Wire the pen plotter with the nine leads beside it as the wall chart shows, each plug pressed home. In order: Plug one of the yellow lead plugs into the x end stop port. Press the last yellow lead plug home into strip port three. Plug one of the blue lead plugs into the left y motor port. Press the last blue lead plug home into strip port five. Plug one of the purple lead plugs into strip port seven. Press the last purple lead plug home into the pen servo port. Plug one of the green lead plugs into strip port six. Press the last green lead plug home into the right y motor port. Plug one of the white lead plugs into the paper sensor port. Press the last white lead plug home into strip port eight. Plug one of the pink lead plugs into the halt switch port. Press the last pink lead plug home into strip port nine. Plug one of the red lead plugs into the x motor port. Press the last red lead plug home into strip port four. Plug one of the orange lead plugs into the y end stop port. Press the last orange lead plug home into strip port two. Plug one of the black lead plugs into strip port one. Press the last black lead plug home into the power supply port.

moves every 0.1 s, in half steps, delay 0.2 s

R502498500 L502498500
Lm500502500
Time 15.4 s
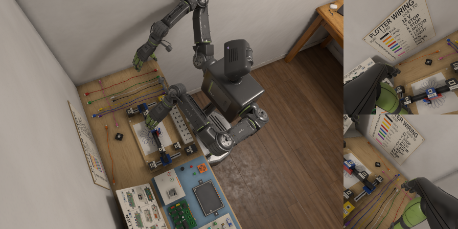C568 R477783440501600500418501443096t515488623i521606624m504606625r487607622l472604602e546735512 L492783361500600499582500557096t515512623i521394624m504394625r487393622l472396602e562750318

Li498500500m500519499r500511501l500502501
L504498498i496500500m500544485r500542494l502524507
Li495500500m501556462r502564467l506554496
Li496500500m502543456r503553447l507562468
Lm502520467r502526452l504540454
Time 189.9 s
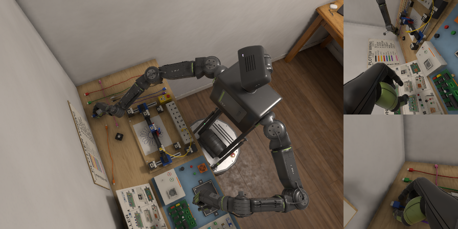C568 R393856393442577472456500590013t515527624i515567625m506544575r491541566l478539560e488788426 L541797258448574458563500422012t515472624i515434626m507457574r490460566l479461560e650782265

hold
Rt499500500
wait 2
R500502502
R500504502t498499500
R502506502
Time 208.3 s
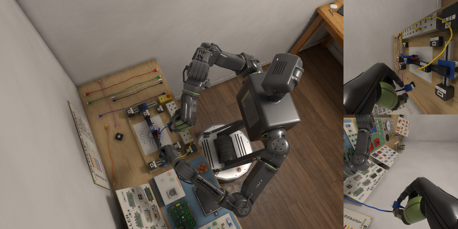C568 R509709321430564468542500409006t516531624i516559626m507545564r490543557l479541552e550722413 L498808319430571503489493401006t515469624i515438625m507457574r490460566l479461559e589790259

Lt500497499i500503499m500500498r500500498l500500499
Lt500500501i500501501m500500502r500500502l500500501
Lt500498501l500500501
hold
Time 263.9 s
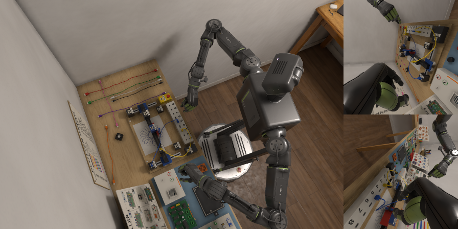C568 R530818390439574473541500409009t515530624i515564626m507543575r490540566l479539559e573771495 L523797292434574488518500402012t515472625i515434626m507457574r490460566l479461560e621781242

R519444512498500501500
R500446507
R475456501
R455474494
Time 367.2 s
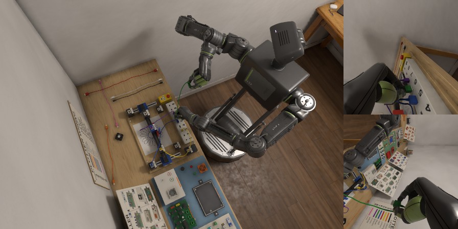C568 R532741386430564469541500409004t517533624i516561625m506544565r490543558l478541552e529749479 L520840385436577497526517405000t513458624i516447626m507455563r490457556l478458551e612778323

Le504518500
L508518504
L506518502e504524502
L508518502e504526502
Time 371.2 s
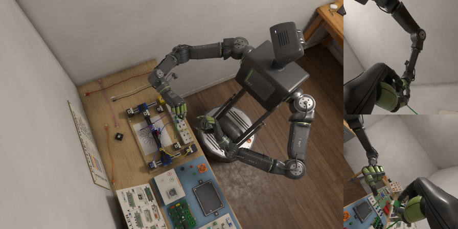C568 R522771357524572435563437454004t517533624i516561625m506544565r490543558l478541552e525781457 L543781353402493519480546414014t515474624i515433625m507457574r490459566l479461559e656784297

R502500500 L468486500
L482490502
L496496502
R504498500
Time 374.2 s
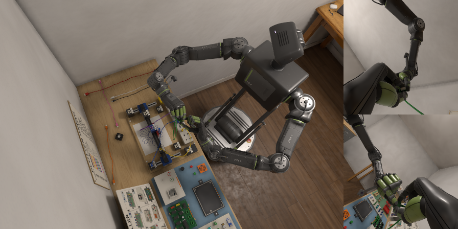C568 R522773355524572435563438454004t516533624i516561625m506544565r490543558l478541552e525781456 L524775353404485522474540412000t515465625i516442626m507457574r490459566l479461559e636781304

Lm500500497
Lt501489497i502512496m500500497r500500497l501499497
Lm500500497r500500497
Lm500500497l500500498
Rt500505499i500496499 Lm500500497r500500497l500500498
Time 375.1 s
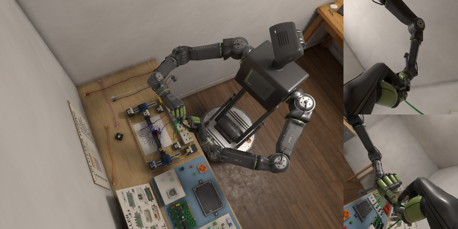C568 R522773355524572435563438454005t516533624i515562625m506544565r490543558l478541552e525781456 L524775353404485522474540412000t515464624i516444626m507456567r491460559l479460554e636781304

Lm500499498r499499499
R502496500500498500500t500498500m500500501r500500501l500500501
R500496498504496498500m500498504r500498503l500499504
R500496496506494496500i500501500r500499503l500499503 Lt501489496m500499499r500499499l500499499
R498496494508492494500m500500503l500500503
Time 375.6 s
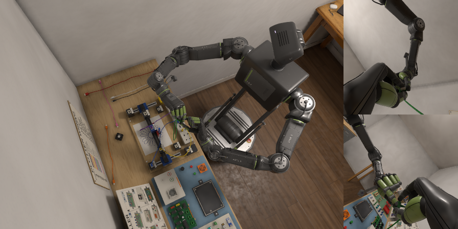C568 R522772355524572435563438454008t516531624i515563625m506544565r490543558l478541553e525781455 L524775353404485522474540412000t515464624i516444626m507456564r490458557l478459551e636781304

R496494494510490492500t499499500m500500502r500500502l500500502
R496492494512490492500m500500502r500500502
R496494492512488492500m500500502r500500502
R496494492512488492500m500500502r500500502l501500501
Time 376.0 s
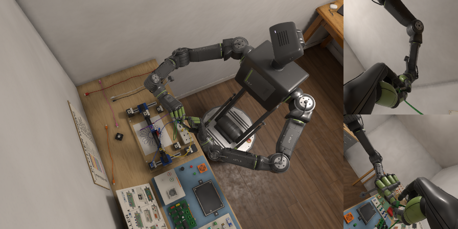C568 R521772354531574441563437454009t516529624i516565625m506543569r490542561l478541556e525779449 L524775353404485522474540412000t515464624i516444626m507455563r490457556l478458551e636781304

R496494494510490494500m500500502r500500502
R498494496508492494500m500500502
R500494498508494496500m500500502r500500501l500499501
R502496498m500500502r500499501
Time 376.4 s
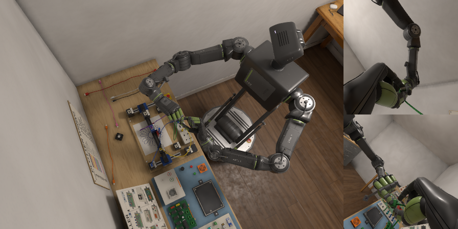C568 R519771353540577450563437454010t515529624i516565625m506543571r490541564l478540558e526774440 L524775353404485522474540412000t515464624i516444626m507455563r490457556l478458550e636781304

Rm500501502
Rr500499501l501499501
hold
Rt500503500i500497500
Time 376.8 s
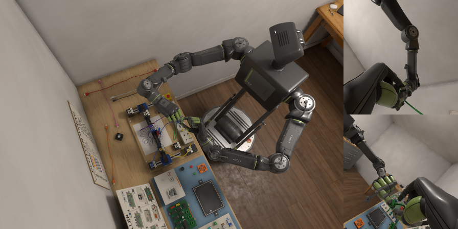C568 R519771352543578454563438454010t515529624i516565625m507543573r490541565l478539559e527771437 L524775353404485522474540412000t515464624i516444626m507455563r490457556l478458550e637781304

R504498504496502502500t500505499i500497499l500500499
R506496504494506504500t500503500i500497500l500501500
R506496506492508506500t500503499i500497499
R506498506492508506500t500500501i500500501l500500501
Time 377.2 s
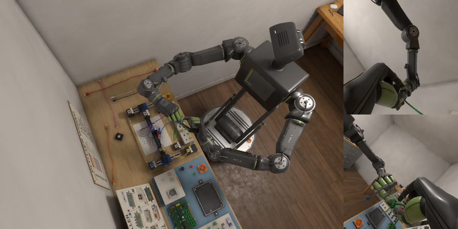C568 R519771352542577452563438454006t515532624i516562625m507543574r490540566l479539559e527772437 L524775353404485522474540412000t515464624i516444626m507455563r490457556l478458550e637781304

R506498506492506504500t500503499i500498499l501500500
R504498504494506504500t500499500i500502500
Rt500499500i500501500
R504498502i500501501
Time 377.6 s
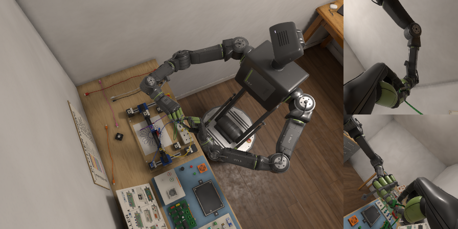C568 R519771353536576446563437454003t515534624i516560625m507544574r490540566l479539560e526775443 L524775353404485522474540412000t515464624i516444626m507455563r490457556l478458550e637781304

hold
Rt500504500i500496500
Rt500505500i500495500
Rt500505500i500495500
Rt500504500i500495500
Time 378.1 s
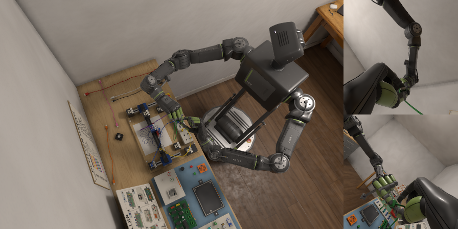C568 R519771353535576445563438454003t515534624i516560625m507544574r490540566l479539559e525776445 L524775353404485522474540412000t515464624i516444626m507455563r490457556l478458550e636781304

Rt500504500i501495500
Rt500504500i501495500
Rt500505500i501495499
Rt500505500i501494499
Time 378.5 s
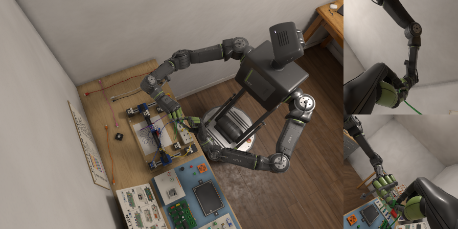C568 R519771353535576445563438454000t515538625i516555626m507544574r490540566l479539559e525776445 L524775353404485522474540412000t515464624i516444626m507455563r490457556l478458550e636781304

Rt500507499i501494498
Rt500507499
Rt500505498i500495498
Rt501507497i501492497m500500498r500500498l500500498
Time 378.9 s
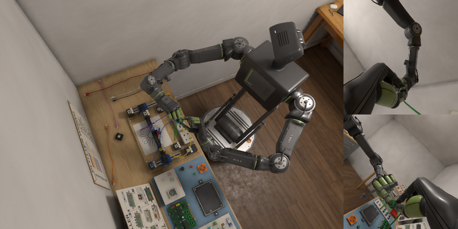C568 R519771353535576445563438454000t515540625i517554626m506544574r490540566l479539559e525776445 L524775353404485522474540412000t515464624i516444626m507455563r490457556l478458550e637781304

Ri501493498m500500497r500500497
Rm500500497l500500497
Rm500500497r500500497
Rm500500497r500501498l500501498
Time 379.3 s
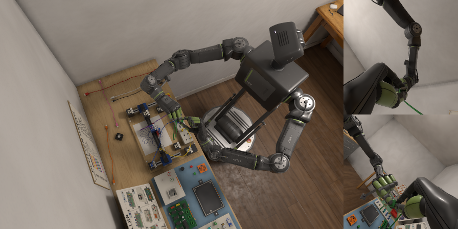C568 R519771353535576445563437454000t515541625i516553626m507544572r490540564l479539558e525776445 L524775353404485522474540412000t515464624i516444626m507455563r490457556l478458550e636781304

Rr500501498
Lt501495498i501506498
Lt499500500i500501500
Lt500502500i500498500
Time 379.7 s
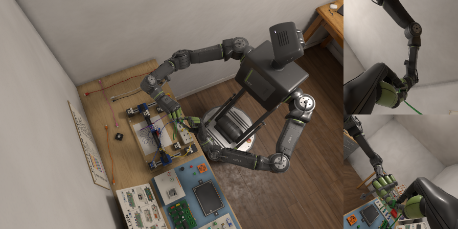C568 R519771353535576445563437454000t515540625i517552626m507544569r490541561l478540555e525776445 L524775353404485522474540412000t515464624i516444626m507455563r490457556l478458550e636781304

Lt500504500i500496500
Lt500508500i499491499m500500502r500501502l500501501
Rt500506498 Li499491499m500502507r500503503l501503503
Lt500503500i499494500m500501504r500502506l500502504
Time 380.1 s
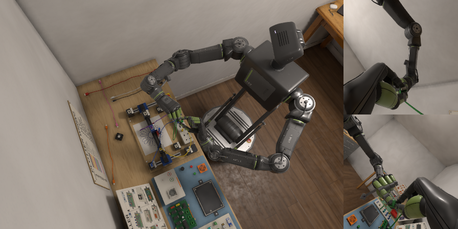C568 R519771353535576445563438454000t515541625i517552626m507544569r490541561l478540555e525776445 L524775353404485522474540412004t515467624i516441626m507455563r490457556l478458550e636781304

Lm499501507r500501504l501502506
L510500498m499500505r500500503
L522502494i500501500r500500502l501500504
L538504489r500500502l500500502e528498486
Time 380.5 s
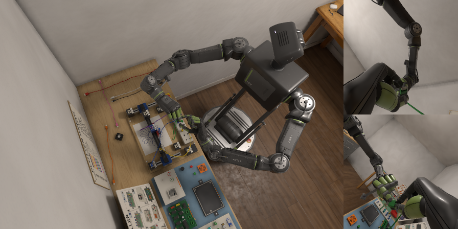C568 R519771353535576445563438454000t515540625i517552626m507544569r490541561l478540555e525776445 L524775353404485522474540412012t515472624i515434626m506456570r490460561l478461556e636781304

L550506487m500500502r500500502l500500502e540498481
L556504477500496500500r500500502e554502479
L551500463502486498500r500500502e560510481
L537494445506476496500r500500502e562510483
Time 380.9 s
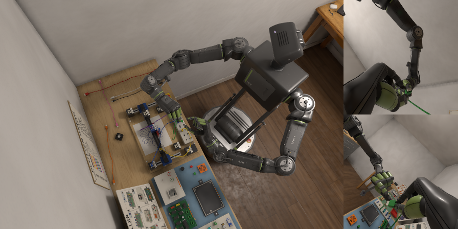C568 R519771353535576445563438454000t515540625i517552626m507544569r490541561l478540555e525776445 L532776350403485521474540412011t515472624i515434626m506456573r490460564l479461559e643781301

L517490428508466492500
L503490416506460488500
L497492410506458484500
R500496508 L497498406508458480500
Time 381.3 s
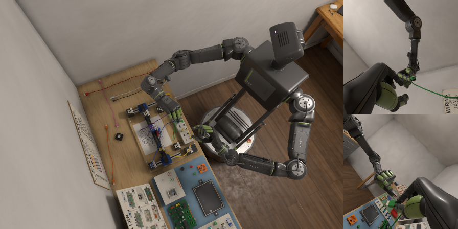C568 R519771353535576445563438454000t515540625i517552626m507544569r490541561l478540555e525776445 L538775336401489501494545411011t515472624i515434626m506457574r490460566l479461559e656783297

R494494520500502502500 L503506406508458476500
R490490534500504504500e494490530 L515512408508462470500
R487488546500506506500e493488540 L527518412508466466500
R483486554502506508500e497490544 L539524419505470464500
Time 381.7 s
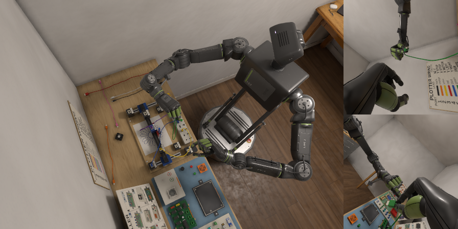C568 R518770356534576445563438453000t515540625i517552626m507544569r490541561l478540555e525776446 L538777315405506471529547417011t515472624i515434626m506457574r490460566l479461559e664787296

R479488562502508510500e497494546 L551532427505474460500
R473486568502512514500 L563534437503480458500
R469488574504514516500 L573536451503486456500e554430491
R467490578504516520500 L581536463503492454500e554436497
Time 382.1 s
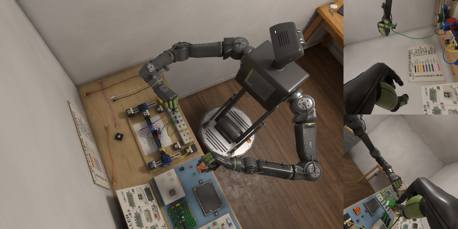C568 R513768367525579444564443449000t515540625i517552626m507544569r490541561l478540555e524774456 L547784297418533453557538428011t515472624i515434626m506457574r490460566l479461559e674785295

R467494578504520522500 L588532477503500454500e550448501
R463502575506522526500 L588526491501506458500
R461506571506524528500 L584520501501510462500
R461506565506526530500 L572512505502512470500
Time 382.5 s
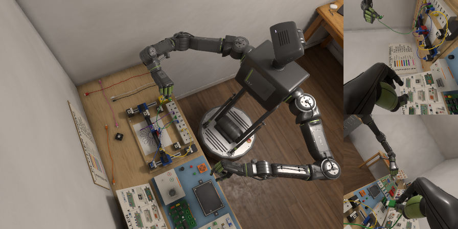C568 R505767384505583445564455438000t515540625i517552626m507544569r490541561l478540555e525772472 L565793289435558451570518430011t515472624i515434626m506457574r490460566l479461559e686771295

R459518561508526530500 L560510507502512476500
R455526553506528532500 L550504507502510480500
R453534545506528532500 L540502507500508484500
R453542537506526532500e523496548 L526500506500506490500
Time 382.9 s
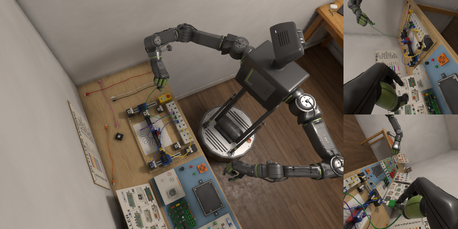C568 R494770397476584451559472424000t515540625i517552626m507544569r490541561l478540555e529771486 L581796291445571456566504425011t515472624i515434626m506457574r490460566l479461559e695769297

R450550529506526530500 L512500504
R448554521506524528500
R448560515504522524500
R446562513504516518500
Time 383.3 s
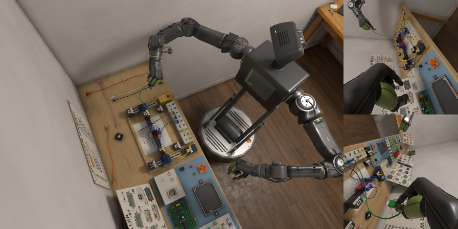C568 R482780405449577462547488413000t515540625i517552626m507544569r490541561l478540555e535771497 L585797292448574458563500422011t515472624i515434626m506457574r490460566l479461559e698768297

R444564511
R442564507
R442564503
R444564495500500502500
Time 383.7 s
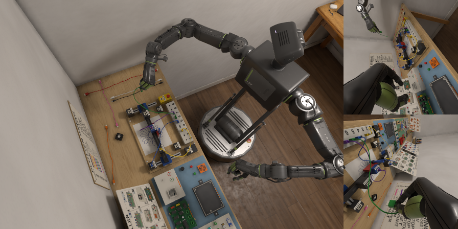C568 R469794407439572469540495409000t515540625i517552626m507544569r490541561l478540555e536774499 L585797292448574458563500422011t515472624i515434626m506457574r490460566l479461559e698768297

R448564485
R454564477
R460566469e483526442
R470564466t500507498i501494498m500500499l500500499
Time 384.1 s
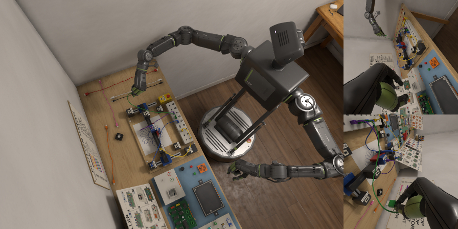C568 R457808405438572469541495409000t515540625i517552626m507544569r490541561l478540555e532780491 L585797292448574458563500422011t515472624i515434626m506457574r490460566l479461559e698768297

R478558470t500506498i501495498
R486554476
R492546482
R496540486
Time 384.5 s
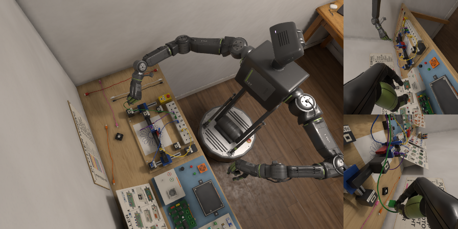C568 R450823399438572469540495409000t515541625i517552626m507544568r490541561l478540555e529786479 L585797291448574458563500422011t515472624i515434626m506457574r490460566l479461559e698768297

R498532490
R500520494
R502508498
hold
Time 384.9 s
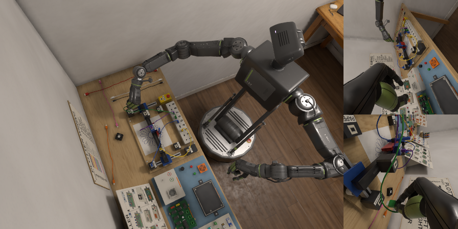C568 R449831396438572469540495409000t515541624i517552626m507544568r490541561l478540555e529790473 L585797292448574458563500422011t515472624i515434626m506457574r490460566l479461559e698768297

hold
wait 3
R500496502 L500498502
hold
hold
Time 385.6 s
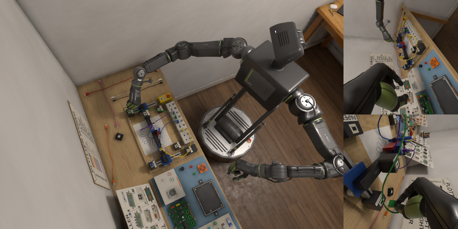C568 R449832395438572469540495409000t515541624i517552626m507544568r490541561l478540555e529791472 L585797292448574458563500422011t515472624i515434626m506457574r490460566l479461559e698768297

hold
R506496496t500506498
R508496492i501494498r500501499
R508498488498500498500t500507498
R508498484
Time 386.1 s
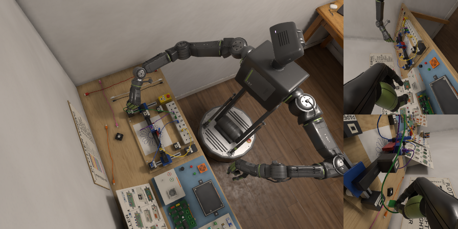C568 R449831395438572469540495409000t515541624i517552626m507544568r490541561l478540555e529791472 L585797292448574458563500422011t515472624i515434626m506457574r490460566l479461559e697768297

R510498480498500496500i501493498m500500499
R512498478498500496500
R512500478498500494500r500500499l501500499
R510500480498500494500
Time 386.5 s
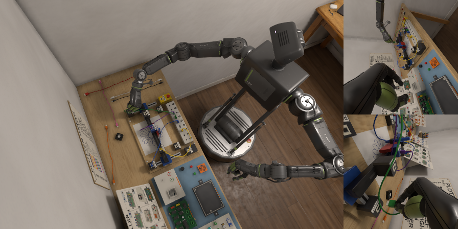C568 R451832391440573468540493409000t515541625i517552626m507544567r490542560l478540554e529791470 L585797292448574458563500422011t515472624i515434626m506457574r490460566l479461559e697768297

R508504484498500496500
R508510488
R506512494t500508498
R504510500
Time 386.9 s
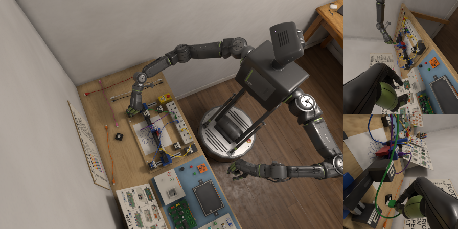C568 R452833387442575467540490409000t515541625i517552626m507544567r490542559l479540554e529792467 L585797292448574458563500422011t515472624i515434626m506457574r490460566l479461559e697768297

R502504502m500501499
hold
Ri501493497
Ri501492497r500500499
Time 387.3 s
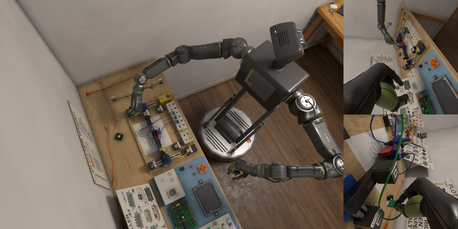C568 R453835386442575467540490409000t515541625i517552626m507544566r490542559l479540554e529793467 L585797292448574458563500422011t515472624i515434626m506457574r490460566l479461559e697768297

Rl500501499
R502492500m500500499
R504484500t501508497
R504478500r499501499
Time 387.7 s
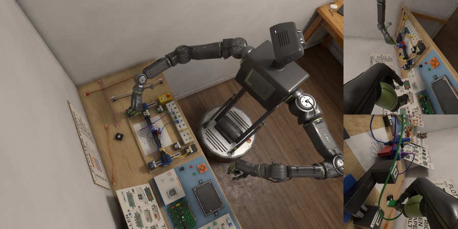C568 R453835386442575467540490409000t515542625i516553626m507545566r490542558l479541553e529793466 L585797292448574458563500422011t515472624i515434626m506457574r490460566l479461559e697768297

R504474500e496486504
R504470498498498502500e494482504
R504470498e496488502
R504480498498498502500m500500499
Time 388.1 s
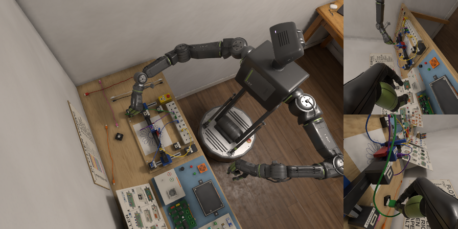C568 R453831386442574467540490409000t515542625i516552626m507545565r490542558l478541553e529792468 L585797292448574458563500422011t515472624i515434626m506457574r490460566l479461559e697768297

R504494498496500504500
R502510500
R502522504
R502526504
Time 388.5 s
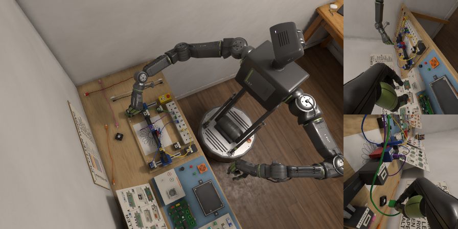C568 R453828385441572464541489409000t515542625i516552626m507545564r490542558l478541553e528790469 L585797292448574458563500422011t515472624i515434626m506457574r490460566l479461559e697768297

R500522504
R500518502
R502514502
hold
